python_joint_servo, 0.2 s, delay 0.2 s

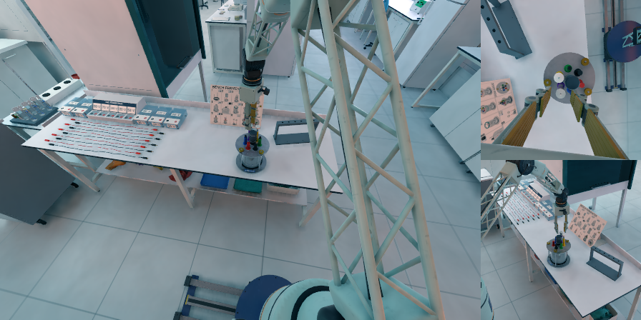R joints -21 48 88 -1 44 126, 848 309 305, 0 -1 -100, -97 25 0, 54. Torso joints 321. Base. Camera 56 224 945, 62 11 -78, 18 -98 0
arm.servo_j([-0.365, 0.841, 1.529, -0.016, 0.774, 2.199])
arm.gripper.move(0.054)
torso.move(0.321)
base.move(0.000, 0.000, 0.000)

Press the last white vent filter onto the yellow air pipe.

arm.servo_j([-0.366, 0.793, 1.510, -0.015, 0.838, 2.199])
arm.gripper.move(0.070)
